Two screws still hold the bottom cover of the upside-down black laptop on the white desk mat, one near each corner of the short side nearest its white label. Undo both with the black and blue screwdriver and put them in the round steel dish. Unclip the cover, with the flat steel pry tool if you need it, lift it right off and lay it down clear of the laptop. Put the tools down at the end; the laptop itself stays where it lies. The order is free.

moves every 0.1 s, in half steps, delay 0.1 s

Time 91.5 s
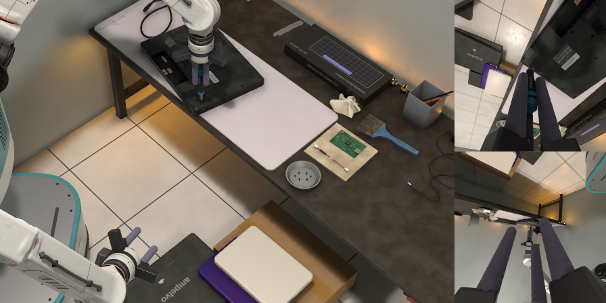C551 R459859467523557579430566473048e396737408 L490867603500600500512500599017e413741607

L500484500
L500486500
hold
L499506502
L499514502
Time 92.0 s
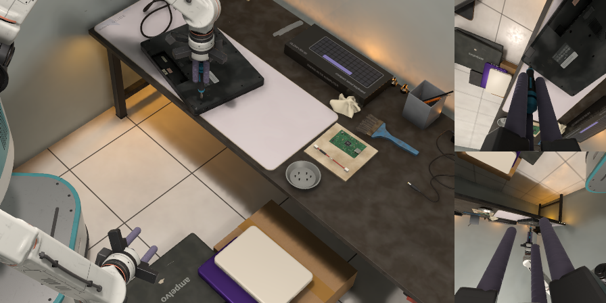C551 R459859467523557579430566473048e396737408 L490864603500600500512500599017e412740607

L499516502
L497512501
L497506501
hold
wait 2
L497502501
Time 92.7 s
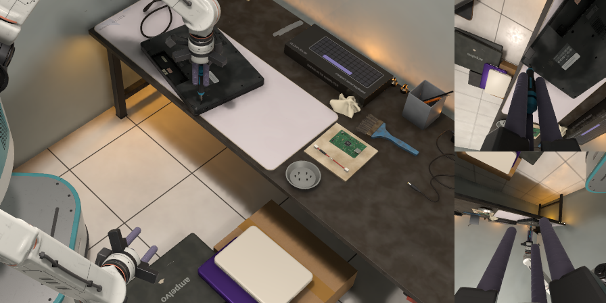C551 R459859467523557579430566473048e396737408 L490867603500600500512500599017e413741607

L497504501
L498506499
L500506500
L499506502
hold
hold
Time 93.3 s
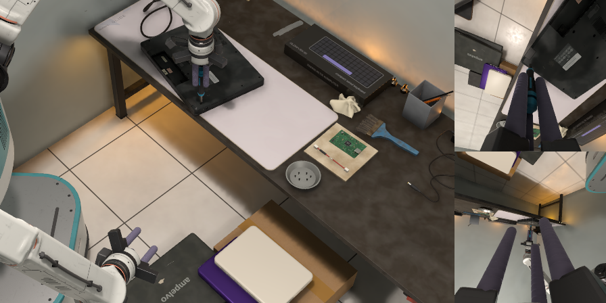C551 R459859467523557579430566473048e396737408 L490868603500600500512500599017e414742607

hold
hold
hold
L497502501
hold
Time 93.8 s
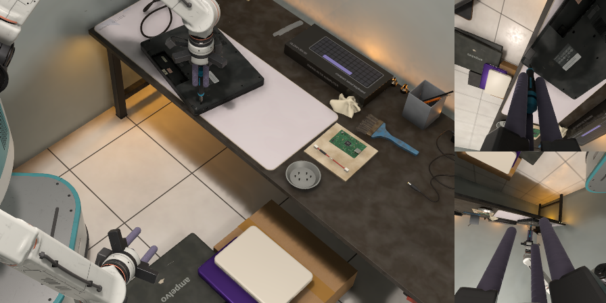C551 R459859467523557579430566473048e396737408 L490868603500600500512500599017e414742607

hold
hold
hold
L499500502
hold
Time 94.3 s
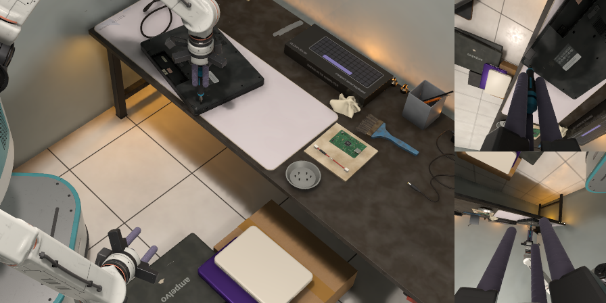C551 R459859467523557579430566473048e396737408 L490868603500600500512500599017e414742607

L499498502
hold
L499498502
L499498502
L499496502
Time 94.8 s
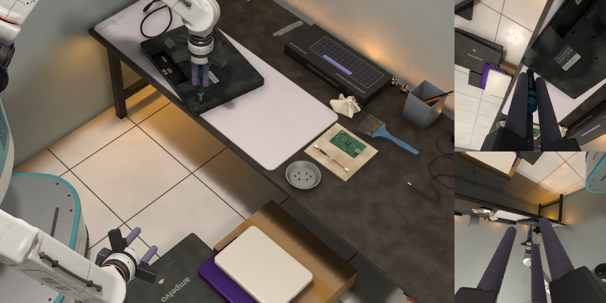C551 R459859467523557579430566473048e396737408 L490867603500600500512500599017e413741607

L497494501
L498492499
L500490500
L499492502
hold
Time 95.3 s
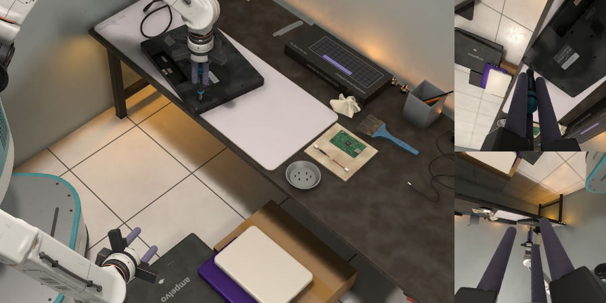C551 R459859467523557579430566473048e396737408 L490865603500600500512500599017e412740607

hold
hold
L503480492
L510460480499502497500
L538466455499514487500
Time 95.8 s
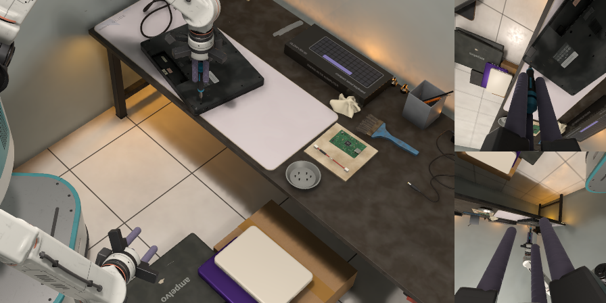C551 R459859467523557579430566473048e396737408 L490862601500600500512500599017e411740606

L565486435499526480500
L579498425500528478500
L580500423501526477500e536520478
L580502423501526477500e540524475
L582502424501526477500
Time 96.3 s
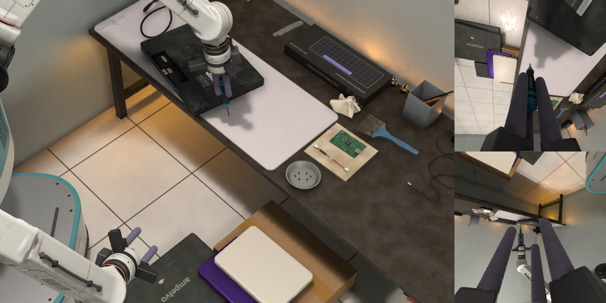C551 R459859467523557579430566473048e396737408 L509858583517599498534496594017e416741601

L582502424503526476500
L580502423503526476500
L580502423505526477500
L582502424505526477500
L582504424506524475500
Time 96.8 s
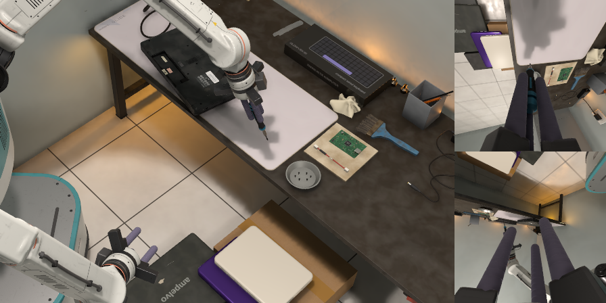C551 R459859467523557579430566473048e396737408 L531859561535594495554484583017e426747590

L580508428508524477500
L568522439506518480500
L553538458504512486500
L535550479501506491500
L520552494
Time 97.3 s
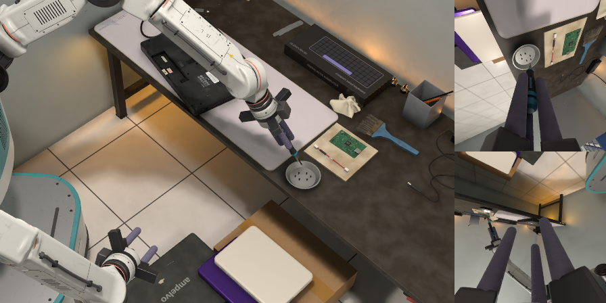C551 R459859467523557579430566473048e396737408 L550866545549587493563470571017e438760577

L508534503
L501512503
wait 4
L499500502
L499498502
hold
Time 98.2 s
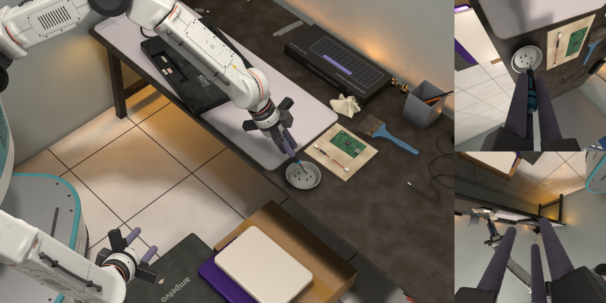C551 R459859467523557579430566473048e396737408 L551871545549587493563470572017e440763576

hold
hold
L497516498
L496530495
L496532495
